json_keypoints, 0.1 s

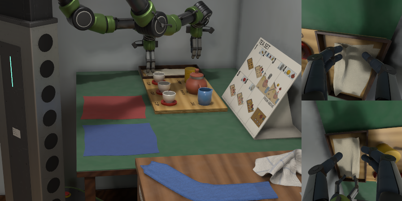R 736 -149 123, 8 9 -99, -67 -74 -13, 45, tips 0 -32 146, 12 31 147, -12 31 147. L 612 22 37, -12 -13 -98, 66 73 -17, 48, tips 0 34 146, 12 -30 147, -12 -31 147. Base. Camera -1157 -1455 763, 72 59 -36, 64 -77 2
{"right": {"points": [726.1, -160.1, 242.0, 757.9, -124.9, 127.1, 714.4, -172.9, 118.9], "thumb": [0.0, -31.6, 146.0], "index": [11.5, 30.6, 147.1], "middle": [-11.5, 30.9, 146.8]}, "left": {"points": [626.0, 37.4, 154.7, 634.1, 46.9, 30.6, 589.7, -2.7, 42.4], "thumb": [0.0, 34.3, 146.0], "index": [11.5, -30.5, 146.8], "middle": [-11.5, -30.5, 146.9]}, "base": [0.0, 0.0, 0.000]}

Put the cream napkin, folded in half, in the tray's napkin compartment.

{"right": {"points": [706.2, -157.3, 245.5, 735.3, -125.8, 128.7, 690.6, -173.5, 123.1], "thumb": [0.0, -31.8, 146.0], "index": [11.5, 30.8, 147.1], "middle": [-11.5, 30.4, 146.8]}, "left": {"points": [623.7, 35.1, 176.0, 631.4, 44.0, 52.0, 587.6, -4.8, 63.6], "thumb": [0.0, 32.7, 146.0], "index": [11.5, -30.2, 146.8], "middle": [-11.5, -30.2, 146.9]}}
